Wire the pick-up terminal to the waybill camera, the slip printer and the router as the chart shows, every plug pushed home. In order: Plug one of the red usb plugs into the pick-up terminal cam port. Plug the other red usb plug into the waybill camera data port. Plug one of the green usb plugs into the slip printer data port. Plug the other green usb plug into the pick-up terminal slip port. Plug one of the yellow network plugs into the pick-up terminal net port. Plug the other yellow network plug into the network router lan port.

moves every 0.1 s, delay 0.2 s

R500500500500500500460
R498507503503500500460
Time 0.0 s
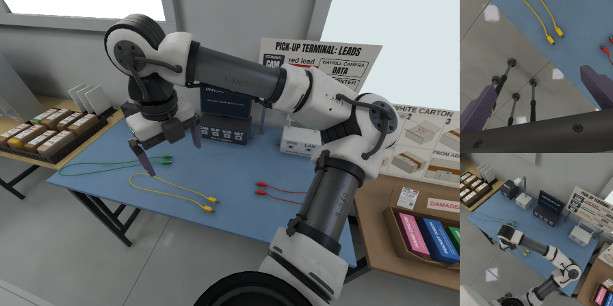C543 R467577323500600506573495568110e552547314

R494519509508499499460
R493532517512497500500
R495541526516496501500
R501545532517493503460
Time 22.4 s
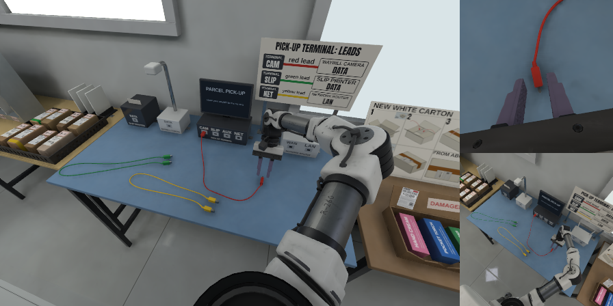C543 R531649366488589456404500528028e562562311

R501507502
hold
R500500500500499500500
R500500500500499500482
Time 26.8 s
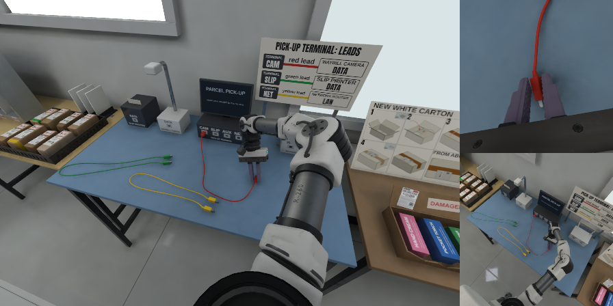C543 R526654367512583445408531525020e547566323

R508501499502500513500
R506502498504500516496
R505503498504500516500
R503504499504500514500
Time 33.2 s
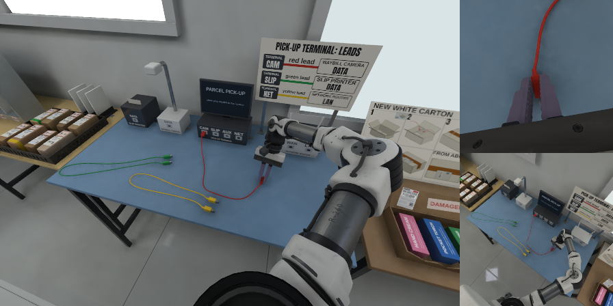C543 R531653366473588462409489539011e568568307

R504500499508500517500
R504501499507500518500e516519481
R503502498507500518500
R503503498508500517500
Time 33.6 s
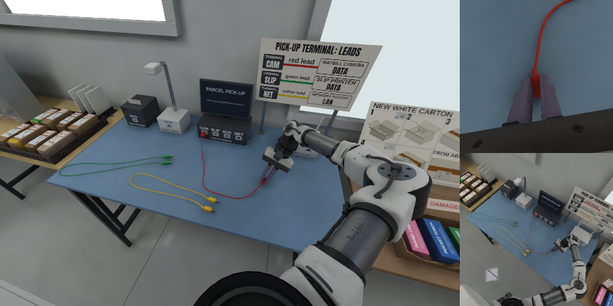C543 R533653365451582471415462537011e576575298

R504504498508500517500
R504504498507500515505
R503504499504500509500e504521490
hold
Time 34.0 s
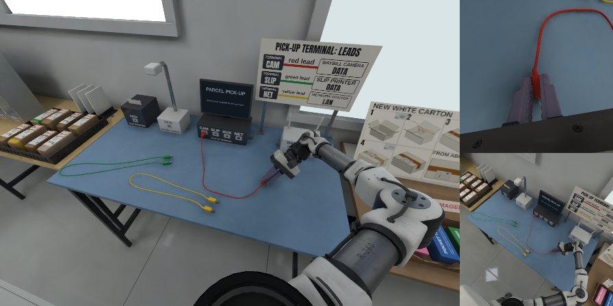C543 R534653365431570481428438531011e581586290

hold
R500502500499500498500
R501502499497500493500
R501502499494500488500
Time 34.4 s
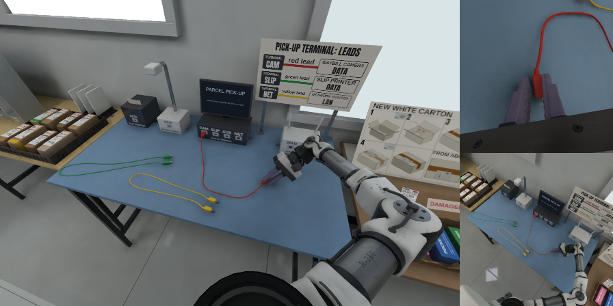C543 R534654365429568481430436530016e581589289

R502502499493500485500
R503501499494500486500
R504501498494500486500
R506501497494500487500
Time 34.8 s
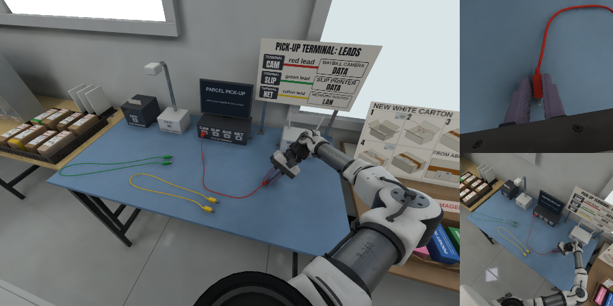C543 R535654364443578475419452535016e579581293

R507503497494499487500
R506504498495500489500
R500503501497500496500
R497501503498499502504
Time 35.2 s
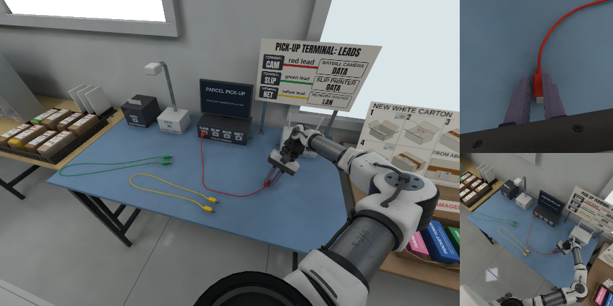C543 R537654363457585468413470538017e576575298

R493501505497499503500
R491501506496499502500
R490502506495499498500
R490503506494499494500
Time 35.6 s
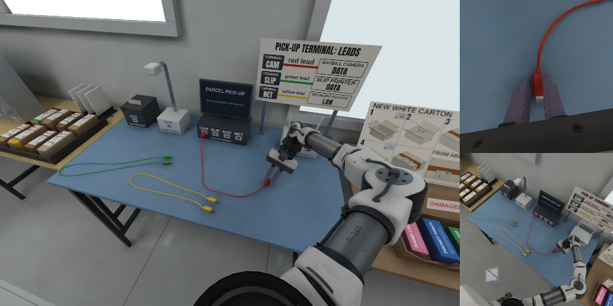C543 R535654365456582464413470538017e574577301

R492502504494499489500e481489522
R493504503493500485495e479487521
R495503502493500484500
R497503502494500487500
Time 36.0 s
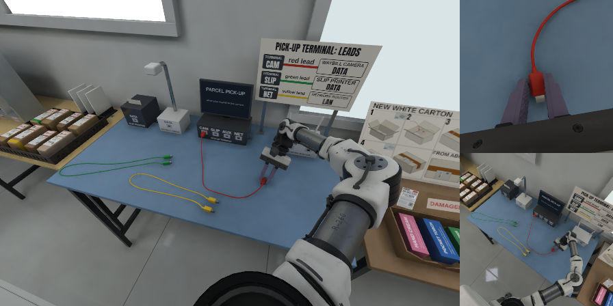C543 R532654366468584456409486540021e566574309

R498504502497500492500
R498507500
R499506500
hold
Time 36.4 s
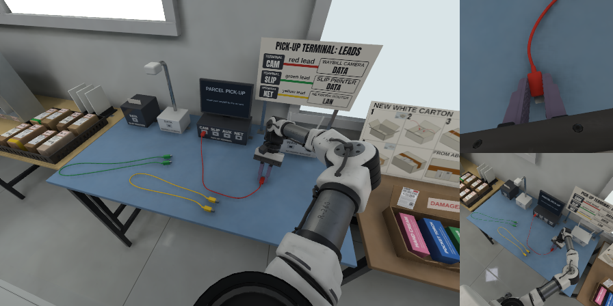C543 R531655367479585451408501540018e561573314

hold
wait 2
R500495501500503501491
R502485502500506501491
R503481503500512500491
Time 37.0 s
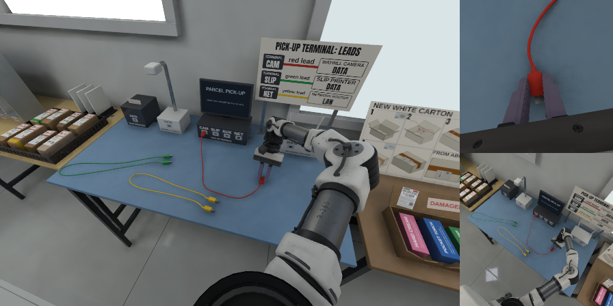C543 R531654367477584451409500542018e561573314

R502485502500517500500
R502488503500519501500
R502489504500519501500
R502490504500520500500
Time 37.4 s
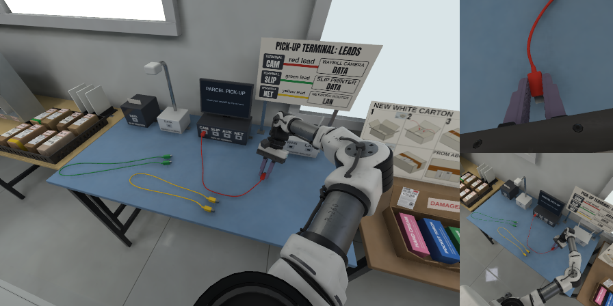C543 R532648368468584457420500560017e565569310

R503491503500520500500e511491488
R504492504500519501500e510490487
R505492505500519501500e510492487
R504493505500519500500
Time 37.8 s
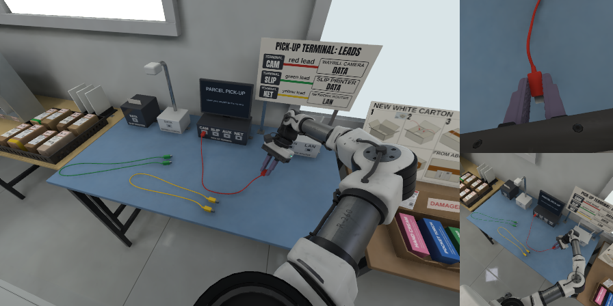C543 R534644370456584469443500582017e570566304

R505493506500520500500
R505494506500520501500
R506494506500519501500
R506495505500519500500
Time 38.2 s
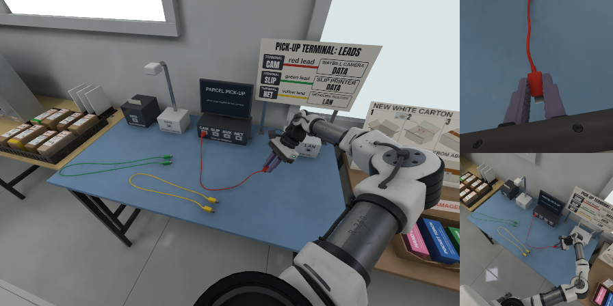C543 R536642373448584483469500595017e574564298

R506495506500519500500
R506495506500519500500
R507496506500519500500
R507496506500520500500e505488486
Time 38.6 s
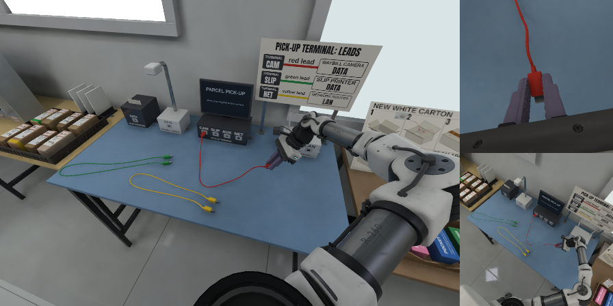C543 R538640375446584498497500600017e578561292

R507497506501520501500e504487487
R507496506501519501500e503487488
R507497506500519500500e503489488
R507497507500519500500e501488491
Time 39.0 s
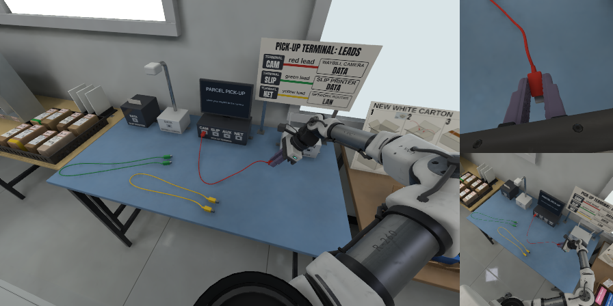C543 R541638377446584512522500598017e579556287

R507498506500519500500e501488490
R508498506500520500500e503493489
R508498506500520500500e504496489
R508498506501519500500e503496490
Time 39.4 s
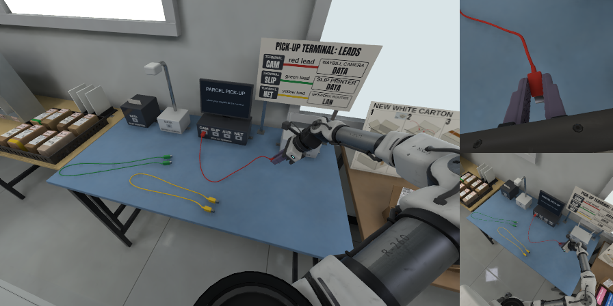C543 R544637380453584528552500585017e580551283

R508498506501519500500e503496491
R508498506500519500500e503498492
R508498506500519500500e501496494
R508499506500519500500e499494496
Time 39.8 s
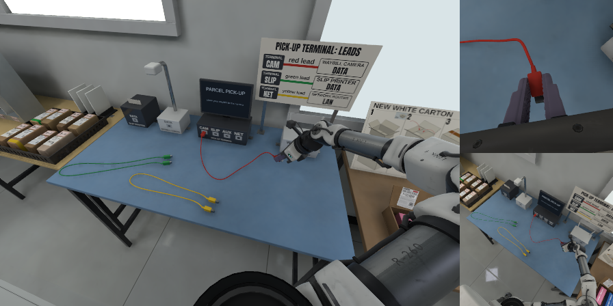C543 R547637383462584539571500570017e582550279

R508498506500520500500e498492498
R508498506500520500500e496489500
R509499506501519501500e493487503
R509499507501519501500e491486505
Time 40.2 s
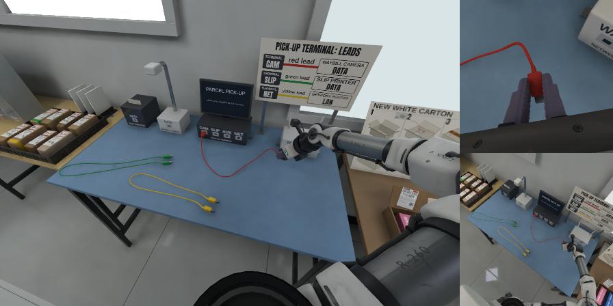C543 R551636385475584548588500547017e581547278

R509499506500520500500e490485507
R509499506500520500500e489485509
R509499506500519500500e489488510
R509499507500519500500e492493509
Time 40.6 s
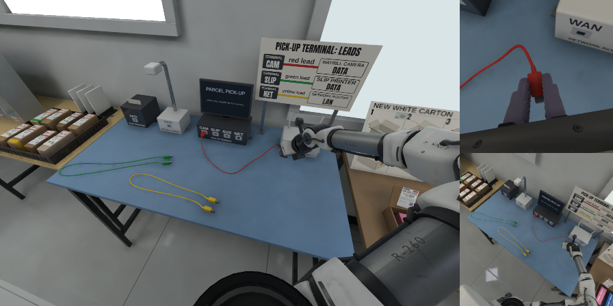C543 R555636388489583554598500520017e577541280

R510499506500520500500e496500507
R511499506500520501500e501507505
R511499507500519501500e505514504
R511499508500516500500e507517503
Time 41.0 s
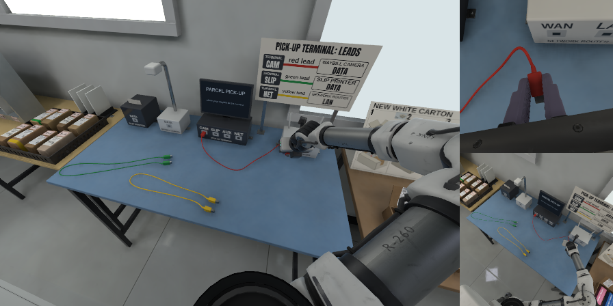C543 R560635391506583555599500489017e575541283

R510499507501512500500e507517502
R506499504e505511500
R502500501500502500500
hold
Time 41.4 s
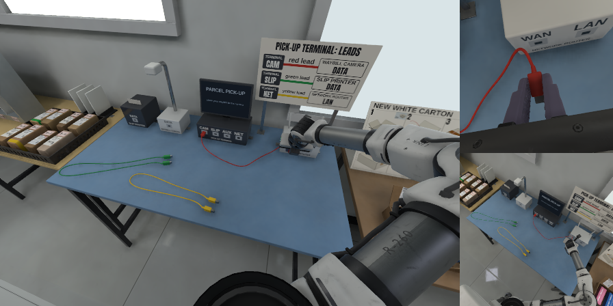C543 R563635393514583554597501475017e578547284

R500500500
hold
hold
B500502500
B500505500
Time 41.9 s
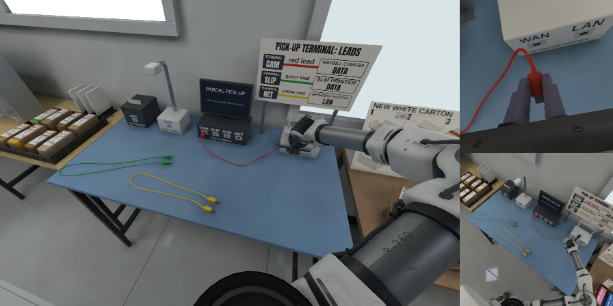C543 R563635393514583554597500474017e578547284

B500509500
B500512500
B499515500
B499517500
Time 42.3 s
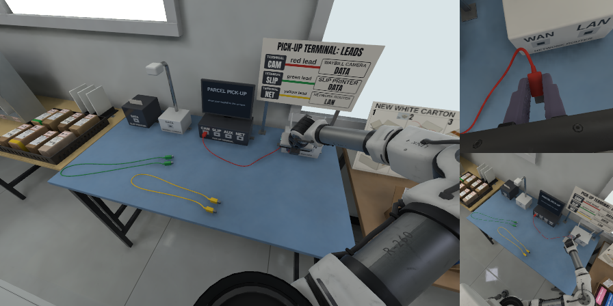C543 R563635393514583554597501474017e578547284

B499520500
B500522500
B500525500
B499528500
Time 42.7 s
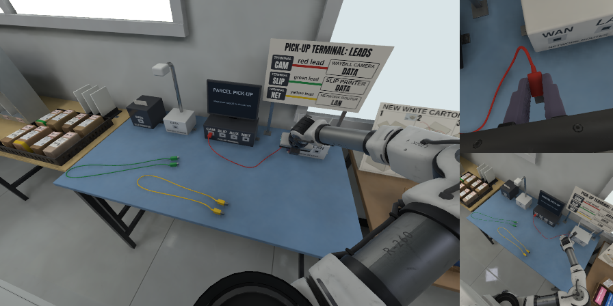C543 R563635393514583554597501474017e578547284

B499530500
B499532500
B499534500
B499537500
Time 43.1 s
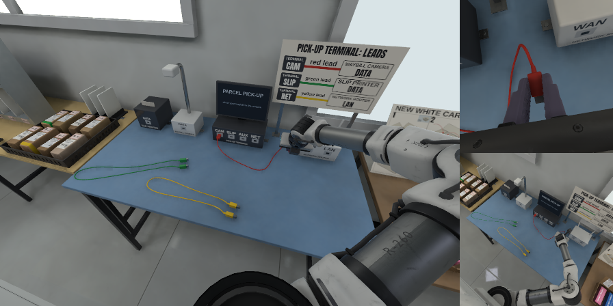C543 R563635393514583554597501474017e578547284

B499539500
B499540500
B499541500
B499542500
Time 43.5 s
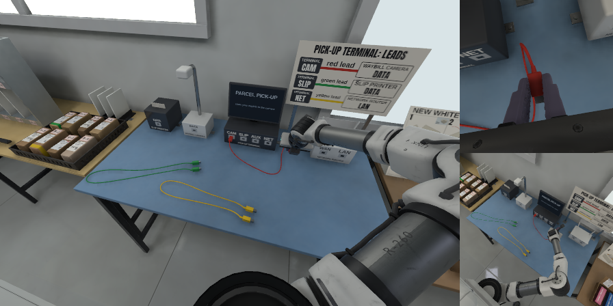C543 R563635393514583554597500474017e580547283

B499544500
B499545500
B499546500
B498546500
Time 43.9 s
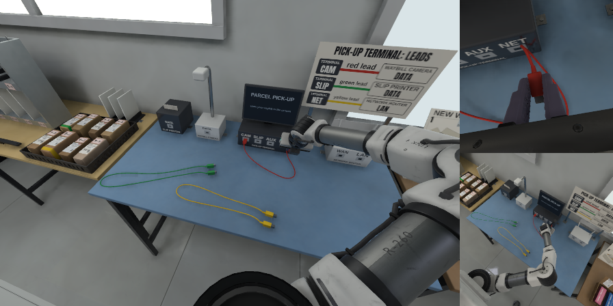C543 R563635393514583554597501474017e578547284

B498547500
B499547500
B499547500
B499546500
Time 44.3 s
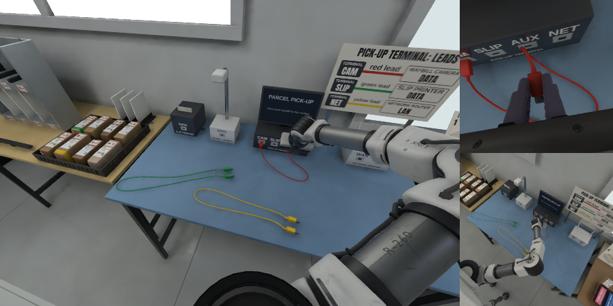C543 R563635393514583554597500474017e578547284

B499546500
B499546500
B499545500
B499544500
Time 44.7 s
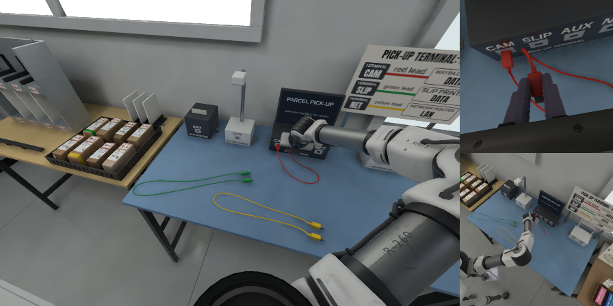C543 R563635393514583554597500474017e578547284

B499542500
B498541500
B498540500
B499538500
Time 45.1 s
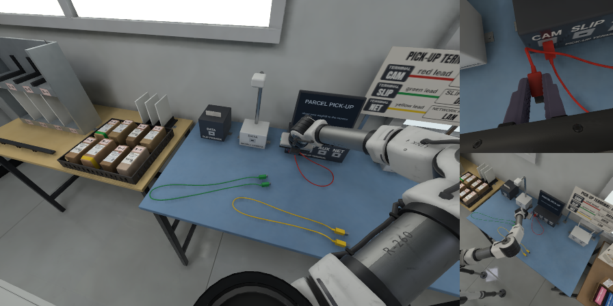C543 R563635393514583554597500474017e578547284

B500536500
B499534500
B499533500
B499530500
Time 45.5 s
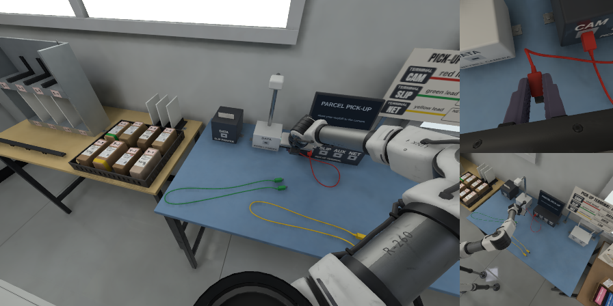C543 R563635393514583554597500474017e578547284

B499528500
B499525500
B500522500
B500520500
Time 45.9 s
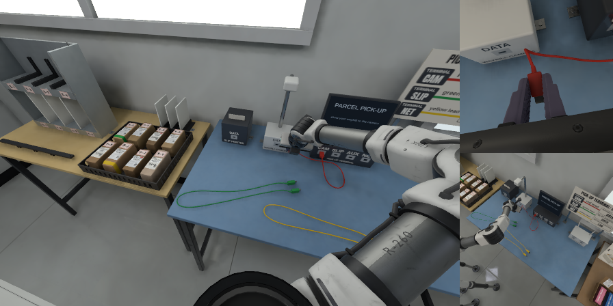C543 R563635393514583554597500474017e579547284

B500517500
B499514500
B499511500
B500508500
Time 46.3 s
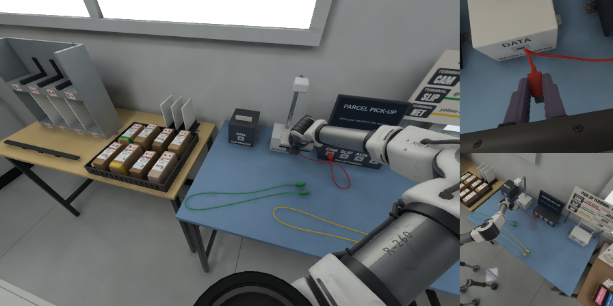C543 R563635393514583554597500474017e578547284

B500505500
hold
hold
hold
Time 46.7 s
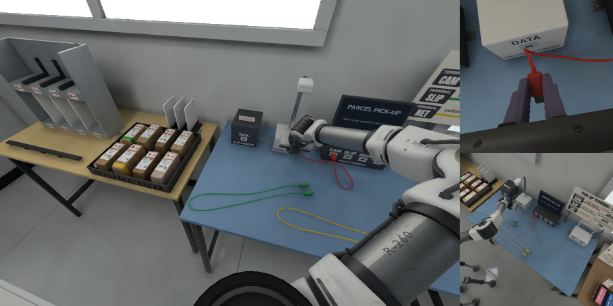C543 R563635393514583554597500474017e578547284

hold
hold
hold
R500510505e504515504
R500521510e507529508
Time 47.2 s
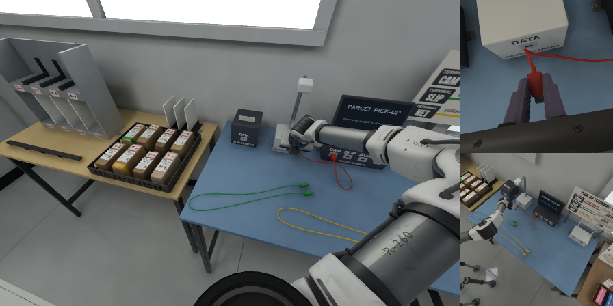C543 R563635393514583554597501474017e578547284

R501526513e504530512
R501522513500500500500
R501513508
hold
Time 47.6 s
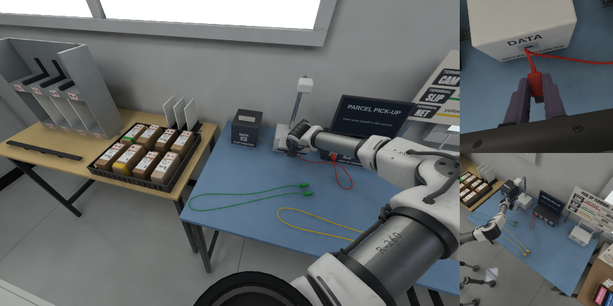C543 R563644398514583553597501474017e579558288

hold
hold
hold
R502502510
R503504518500501500500
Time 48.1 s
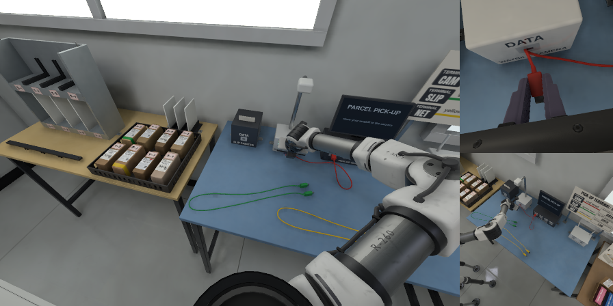C543 R563645399514583554597501474017e579559289

R502503517
R501501512
R502499508
R502499508
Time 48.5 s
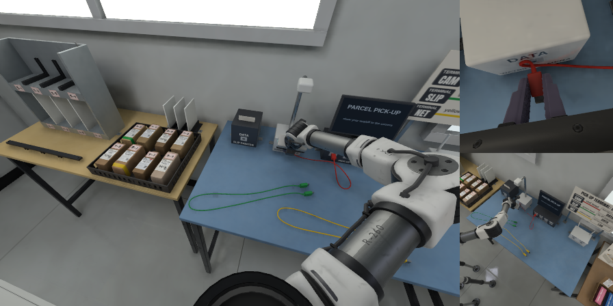C543 R564646405514584553596501473017e577562293

R501499510
R502499512
R503499514
R503500516
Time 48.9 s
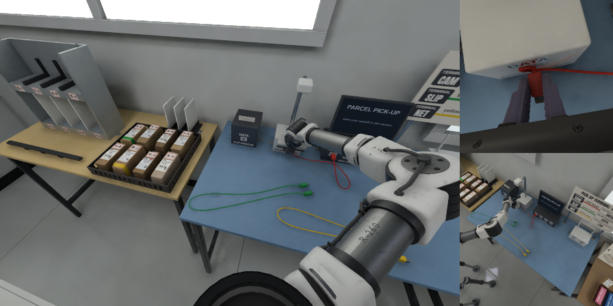C543 R565646406514585551596500473017e576563296

R503500517
R503500515
R502500510
R500500506
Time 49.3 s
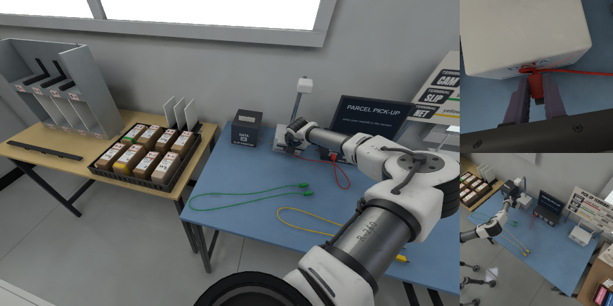C543 R565646407514585550596500473017e576563296

R500500505
hold
hold
hold
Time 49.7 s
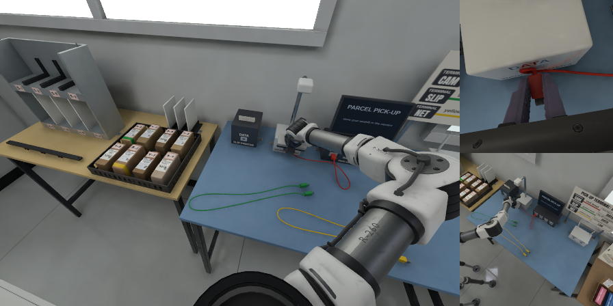C543 R565646406514584552596500473017e577563295

R498498493
R495498482
R495499484
R498500493
hold
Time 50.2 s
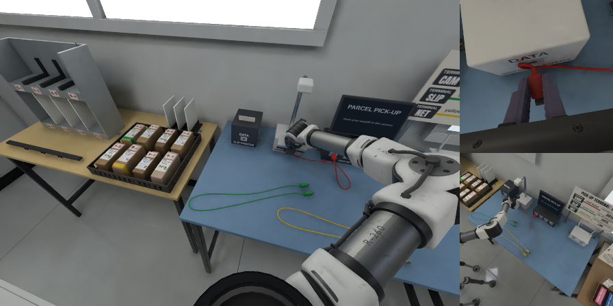C543 R563646401514583554596501473017e578560291

R500500500
R500500500
R502501506
R503502512
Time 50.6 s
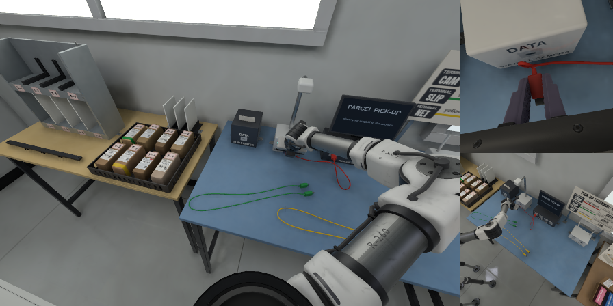C543 R563646401514583553596501474017e578560291

R503502512
R503500509
R502499507
R502499507
